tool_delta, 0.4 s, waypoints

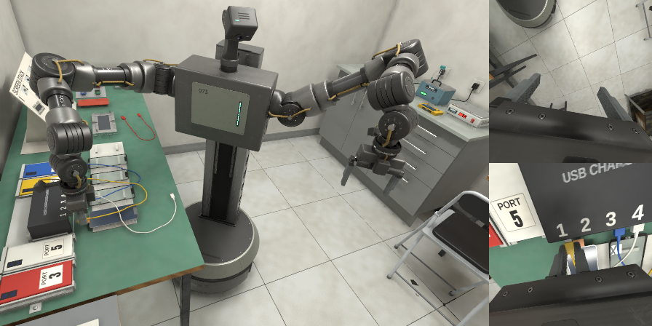R -399 721 592, -2 100 -1, -41 0 91, 15. L 417 492 609, 0 100 0, 97 0 -23, 110. Base. Camera 765, 8 60 80, 99 -14 0

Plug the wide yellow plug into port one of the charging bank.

R503501498500500500485 L500500500 B500500500
